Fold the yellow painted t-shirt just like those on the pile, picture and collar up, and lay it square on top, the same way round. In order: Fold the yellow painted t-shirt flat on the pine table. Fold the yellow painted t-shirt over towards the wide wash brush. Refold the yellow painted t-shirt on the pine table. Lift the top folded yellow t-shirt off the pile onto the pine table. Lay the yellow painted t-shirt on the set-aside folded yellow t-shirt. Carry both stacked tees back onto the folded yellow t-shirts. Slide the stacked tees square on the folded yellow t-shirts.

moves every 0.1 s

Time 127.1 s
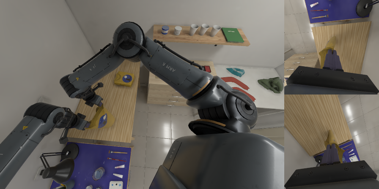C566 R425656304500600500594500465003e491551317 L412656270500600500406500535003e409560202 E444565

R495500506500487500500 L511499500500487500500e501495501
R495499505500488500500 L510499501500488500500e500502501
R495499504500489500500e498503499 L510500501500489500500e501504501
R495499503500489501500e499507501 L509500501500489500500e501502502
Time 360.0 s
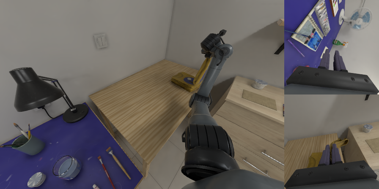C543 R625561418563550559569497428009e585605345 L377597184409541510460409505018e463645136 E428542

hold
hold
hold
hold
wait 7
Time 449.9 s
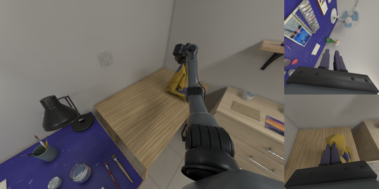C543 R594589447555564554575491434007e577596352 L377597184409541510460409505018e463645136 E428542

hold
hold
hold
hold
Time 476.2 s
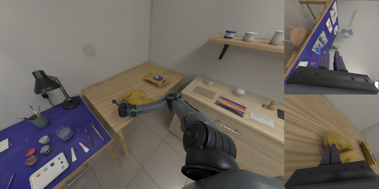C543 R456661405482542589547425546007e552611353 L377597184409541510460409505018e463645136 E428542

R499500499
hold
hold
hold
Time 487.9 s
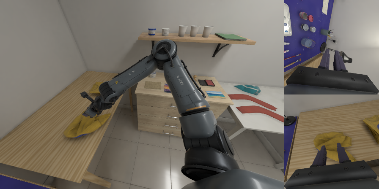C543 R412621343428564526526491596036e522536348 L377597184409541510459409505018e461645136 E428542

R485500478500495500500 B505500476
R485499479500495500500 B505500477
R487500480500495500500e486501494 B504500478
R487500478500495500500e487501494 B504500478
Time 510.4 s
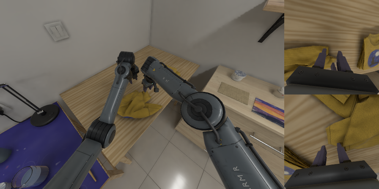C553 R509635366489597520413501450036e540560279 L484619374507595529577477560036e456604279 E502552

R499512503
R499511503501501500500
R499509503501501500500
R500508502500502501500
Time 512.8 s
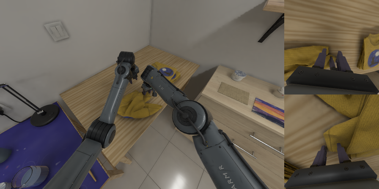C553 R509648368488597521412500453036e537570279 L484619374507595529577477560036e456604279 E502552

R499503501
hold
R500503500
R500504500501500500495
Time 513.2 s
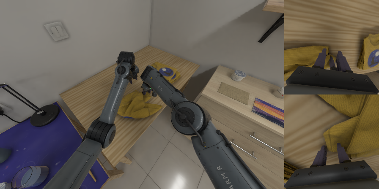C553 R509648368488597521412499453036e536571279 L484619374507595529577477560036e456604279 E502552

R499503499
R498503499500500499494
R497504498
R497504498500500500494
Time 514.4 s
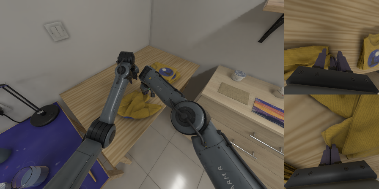C553 R506648367489597521412500453007e536570279 L484619374507595529577476560036e456604279 E502552

hold
R498505498
hold
hold
R498504498
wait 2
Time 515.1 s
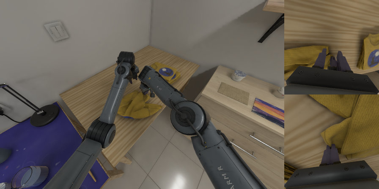C553 R506648367489597522412500453004e535570279 L484619374507595529577476560036e456604279 E502552

R498503498
R498501498
R498499499
R499497499
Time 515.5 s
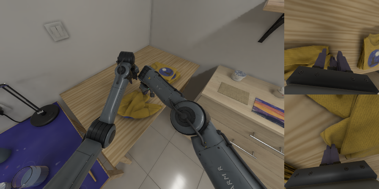C553 R505647367489597521412500453004e535569279 L484619374507595529577477560036e456604279 E502552

R500495499
R502493498
R504493496
R504492494
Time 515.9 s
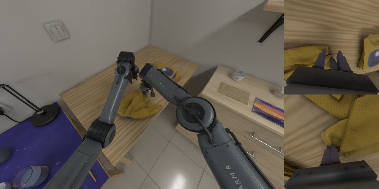C553 R506644365489597522412500453004e539566279 L484619374507595529577476560036e456604279 E502552

R505491492
R507490490
R508490489
R508491488
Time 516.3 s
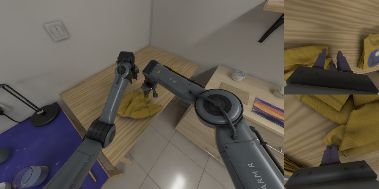C553 R509640361489597522412500453004e549559280 L484619374507595529577476560036e456604279 E502552

R507492489
R505493491
R503496495
hold
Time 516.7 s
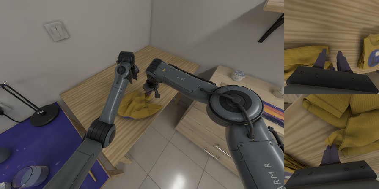C553 R511638358489597521412500453004e557556280 L484619374507595529577476560036e456604279 E502552

hold
hold
R498500500500499500500 L498500500 B500500499
R493500500 L493500499500499500500 B500500496
R488500501500498500500 L487500499499498500500 B500500491
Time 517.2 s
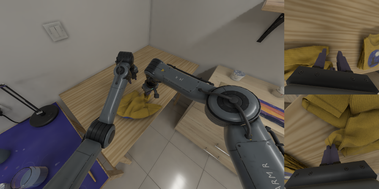C553 R509638358488597521412500452004e555556280 L482619373506596529576477561036e455604278 E502552

R484500501500497500500 L482500498499497500500 B500500486
R481500501500497500500 L479500498500497500500 B500500483
R479500501500497500500 L477501497500496500500 B500500482
R478500500500496500500 L477500497500496500500 B500500482
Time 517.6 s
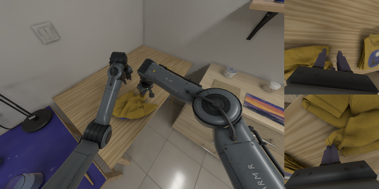C553 R500638358487597520415500447004e546558280 L472619373505596529573477565036e450607278 E502552

R480500500500496500500 L478500497500497500500 B500500483
R483500500500497500500 L482500497500497500500 B500500485
R488500500500498500500 L487500498 B500500489
R493500500 L492500499500499500500 B500500493
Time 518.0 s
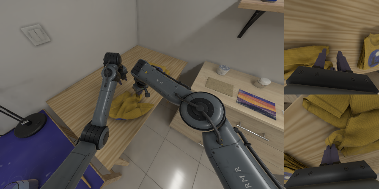C553 R493637358486597520417500444004e538560279 L465619372504596529570477567036e447610278 E502552

hold
hold
R500500499 L501505500498500501500
R501499499 L502510499497499501500
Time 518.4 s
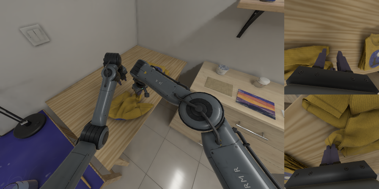C553 R493637358486597520417500444004e538560278 L465621372503596527570479568036e447610278 E502552

R501499499 L503512499496498502500
R501499498 L503514499495499502500
R501499498 L503515500495499502500
R502499498 L503516500495498502500
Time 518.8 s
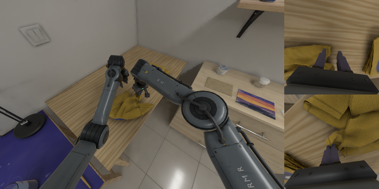C553 R493637357486597520417500444004e539559279 L466627371499598520569486571036e448608279 E502552

R502500497 L503515499494498503500
R502499498 L503514499494498503500
R501499498 L503514499496499502500
R501499498 L502513499497499501500
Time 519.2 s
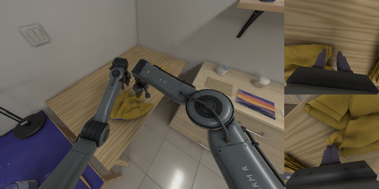C553 R494637356486597520417500444004e542558279 L467633371495599513568493573036e449605280 E502552

R501499498 L501513498497499501500
R501499498 L501511499498499501500
R501499498 L502510499498500501500
R502499498 L502509499498500501500
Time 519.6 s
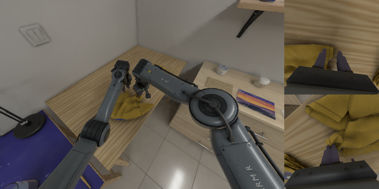C553 R495636355486597520417500444004e544557279 L468638370493599509567498574036e450604280 E502552

L501507499498499501500
R501500499 L501506499
R500500499
hold
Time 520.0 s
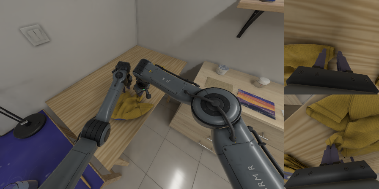C553 R495636355486597520417500444004e545557279 L468640370492599507566500575036e450604280 E502552

L500500500
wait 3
L500504500
L500508500
L500510500
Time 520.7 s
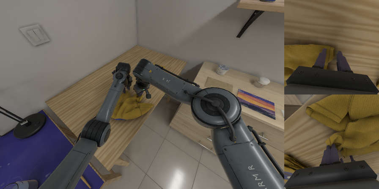C553 R495636355486597520417500444004e545557279 L468643370492599507566500575036e450604280 E502552

L500510500
L499509500
L499508501
hold
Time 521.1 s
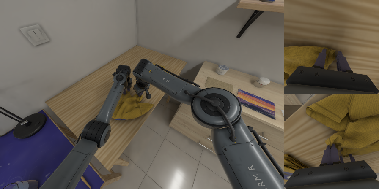C553 R495636355486597520417500444004e545557279 L468647370492599507566500575036e450605279 E502552

hold
hold
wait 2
L500502500
L500504500
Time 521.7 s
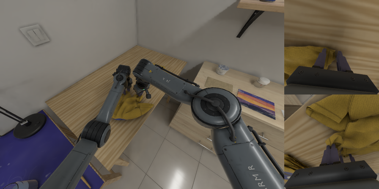C553 R495636355486597520417500444004e545557279 L468647370492599507566499575036e450605279 E502552

L500504500
L500503500
L500503500
L500504500
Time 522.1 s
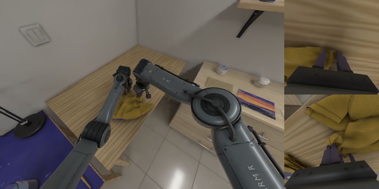C553 R495636355486597520417500444004e545557279 L468648370492599507566500575036e450606279 E502552

L500504500
L499504500500500500495
L499503499
L498503498500500500494
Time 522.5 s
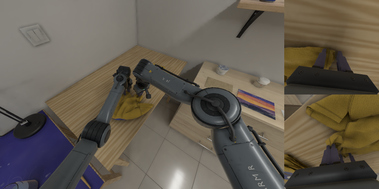C553 R495636355486597520417500444004e545557279 L468648370492599507566500575031e450606279 E502552

L497503497500500500495
L498503497500500500494
L498504497500500500494
L497504497500500500494
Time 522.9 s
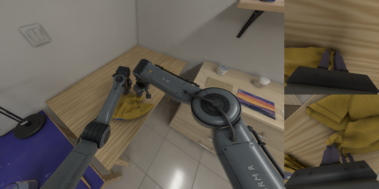C553 R495636355486597520417500444004e545557279 L467648369492599507566500575020e449607279 E502552

L497504497500500500495
R500500499 L497505497500500500494
hold
L498505497500500500496
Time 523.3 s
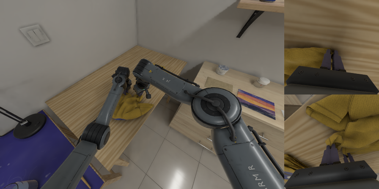C553 R495636355486597520417500444004e545557279 L467648369492599507567500575012e449609278 E502552

L497505496
L497505496500500500497
hold
hold
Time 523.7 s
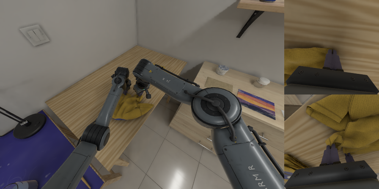C553 R495636355486597520417500444004e545557279 L466648368493599507567499575003e448610277 E502552

L498505498
hold
L498506498500500500504
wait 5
R500499499 L498504498
R500494499e500493500 L498499498e499495499
R500487499e500486500 L498492498e499487499
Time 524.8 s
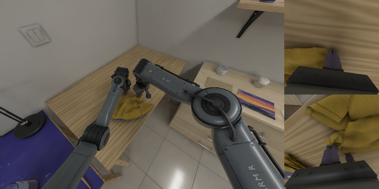C553 R495636355486597520417500444004e545557279 L466649368493599507567499575003e448611277 E502552

R500481500e500480500 L499483500e500481500
R500477501e500478500 L500476501e500479501
R500473501e500476499 L501473500e500477501
R500475500e500477500 L500475500e500477501
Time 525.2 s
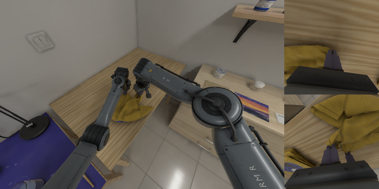C553 R495635355486597520417500444004e545556279 L465648367493599507567500575003e448611277 E502552

R500479499e500479500 L500479500e500478501
R500480499e500479500 L500479500e499479501
R500479500e500479500 L500479500e499479500
R500479501e500479500 L499479500e500478500
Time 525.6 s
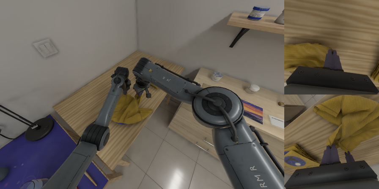C553 R495635355486597520417500444004e545556279 L465648367493599507567500575003e448611277 E502552

R500478500e500478500 L500478500e500478500
R500478500e500478500 L501478500e500478501
R500479500e500479500 L500479500e500479501
R500482500e501481500 L500481500e500480500
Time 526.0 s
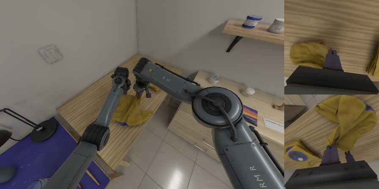C553 R495635355486597520417500444004e545556279 L466648367493599507567500575003e448610277 E502552

R500486500e501482501 L500486500e499481500
R500492500 L500493500e499488500
hold
hold
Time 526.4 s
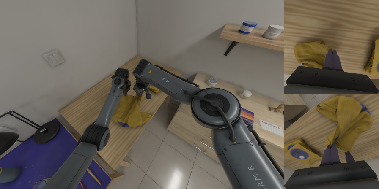C553 R495637355486597520417500444004e545557279 L465650368493599507567500575003e448611277 E502552

hold
hold
hold
R500500500
hold
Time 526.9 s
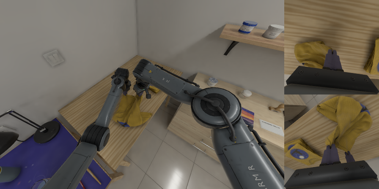C553 R495636355486597520417500444004e545557279 L466650367493599507567499575003e448611277 E502552

R500500498 L499498500
R501499496501499499500 L497497499502500500500
R501498494502498498500 L496496499503500499500
R501499493502498498500 L496496498503500499500
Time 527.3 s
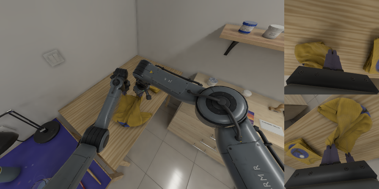C553 R495636353488597521418502442004e547555279 L464649367494599510567497575003e447613276 E502552

R501499493501499498500 L496494499504500499500
R501498493501499498500 L496495499504500499500
R501498492502498498500 L495495498504500499500
R501499491502498498500 L494495498504500499500
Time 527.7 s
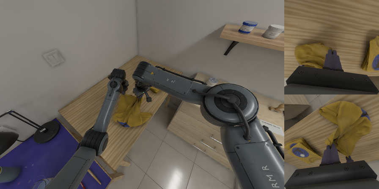C553 R496635350490597524420506441004e551553279 L462646366495599516567491574003e445618273 E502552

R501499491502498498500 L495494498504500498500
R501499491502498497500 L495494499504501498500
R502498490502498497500 L495493499504501499500
R502498490502498497500 L494493498505500499500
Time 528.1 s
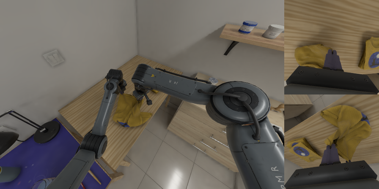C553 R496635345493596527422512439004e554551279 L460643366497597523567485573003e443622271 E502552

R501499491502498497500 L494494498505500498500
R500499490502498498500 L494494498504500498500
R501498490502498498500 L494493498505500499500
R502498491501497497500 L495493498505500499500
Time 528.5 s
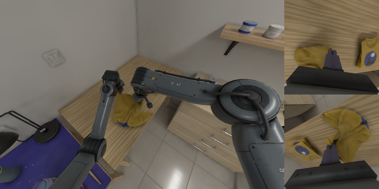C553 R497634341496596529424516437003e556549278 L457641365500595530566478571003e442626268 E502552

R501499491501498497500 L495495498504500499500
R501499491502498498500 L495494499504500498500
R501498492502498498500 L495494499504501498500
R501499492502498498500 L496494499504501499500
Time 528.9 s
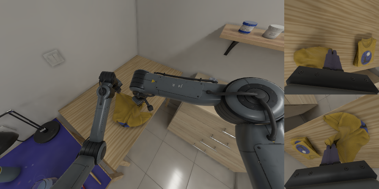C553 R497634338498595531427520435003e558547278 L455638364502594535566472570003e441629266 E502552

R501499492502498498500 L495495499504500499500
R501499493501499498500 L495496498504500499500
R501499494501499498500 L497496498503500499500
R501499494501498498500 L497496499503500499500
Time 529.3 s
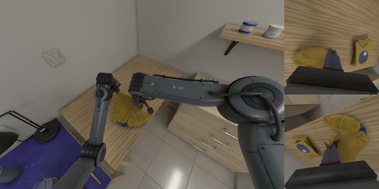C553 R497633334500594534429524434003e558546278 L453636363504591541566467568003e441631264 E502552

R501499496501499499500 L498497500
hold
hold
hold
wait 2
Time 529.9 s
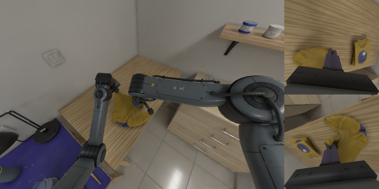C553 R497633333501594534430525433003e559545277 L453635363504591541566466567003e441631263 E502552

R500498500e498495499 L500498500
R500494500e498491499 L500494500e498495500
R500490501e499489499 L500490500e498491500
R500487501e500486500 L500487500e500487499
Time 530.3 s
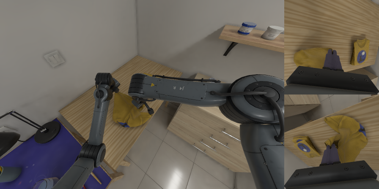C553 R497633333501594534430525433003e558544277 L453635363504591542566466567003e440631263 E502552

R500482500e500482500 L500483500e500483499
R500479500e500480500 L500479501e500480500
R500476500e500478499 L500476501e500479501
R500475500e500478499 L500475500e500479501
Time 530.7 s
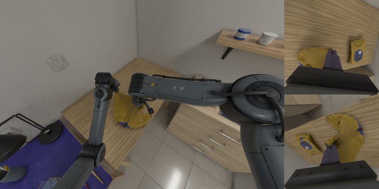C553 R497632333501594534430525433003e558544277 L453634364504591542566466567003e440631264 E502552

R500478500e500480500 L500478500e500480500
R500481500e499481500 L500481500e500481499
R500481500e499481500 L500481500e500481499
R500480500e500480500 L500480500e500481500
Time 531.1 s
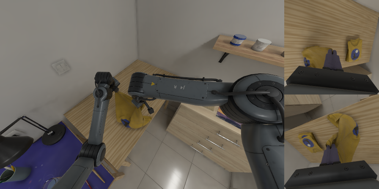C553 R497631333501594534430525433003e558544277 L453634363504591542566466567003e440631264 E502552

R501481500e500481500 L500481500e500481499
R501480500e500480500 L500480500e500481499
R500480500e499480500 L500480500e500481499
R500482500e499481500 L500481500e500481499
